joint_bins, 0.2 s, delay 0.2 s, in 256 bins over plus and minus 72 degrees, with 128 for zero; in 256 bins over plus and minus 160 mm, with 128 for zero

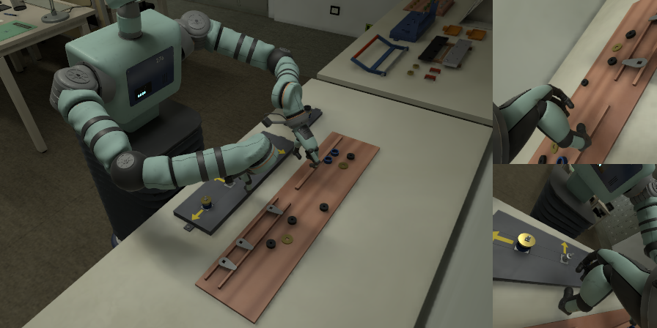R joints 79 35 -55 71 149 -121 -54, 511 -78 67, 2 1 -100, -83 56 -1, 20, tips 14 17 90, 14 62 91, 6 37 62. L joints 70 42 -51 95 70 -88 72, 607 91 67, -1 0 -100, -96 27 1, 21, tips 14 -16 90, 14 -63 91, 5 -37 63. Torso joints 180. Base. Camera 991 -681 795, -47 60 -65, 81 58 -5

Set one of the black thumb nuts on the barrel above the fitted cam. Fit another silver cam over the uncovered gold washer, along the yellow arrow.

124 136 133 126 121 139 133 64 128 128 128 128 128 128 128 128 128 135 117 127 106 125 133 124 67 128 128 128 128 128 128 128 128 128 128 128 128 128
